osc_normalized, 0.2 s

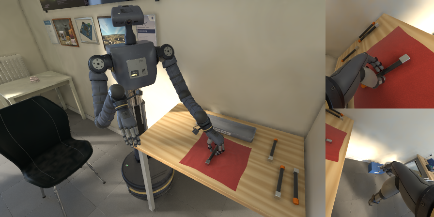R 500 -185 230, 0 0 -100, 100 0 0, 96, tips 15 -12 123, 21 106 124, 4 106 125, -13 107 122, -28 104 102. L 623 229 20, 0 0 -100, -90 -44 0, 20, tips 15 -29 124, 24 -64 125, 6 -64 125, -10 -41 62, -21 -39 56. Base. Camera 1103 -306 734, -77 36 -52, 46 89 -6

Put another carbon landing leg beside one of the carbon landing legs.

[0.000, 0.000, 0.000, 0.000, 0.000, 0.000, -1.00, 0.000, 0.000, 0.000, 0.000, 0.000, 0.000, 0.000, 0.000, 0.000, 0.000, 0.000, 0.000, 0.000, 0.000, 0.000, -0.014, 0.011, 0.156, -0.001, -0.001, -0.021, 0.40, 0.000, 0.030, 0.000, 0.000, -0.031, 0.000, 0.000, -0.030, 0.000, 0.001, 0.001, 0.008, 0.001, -0.003, 0.009, 0.000, 0.000, 0.000]
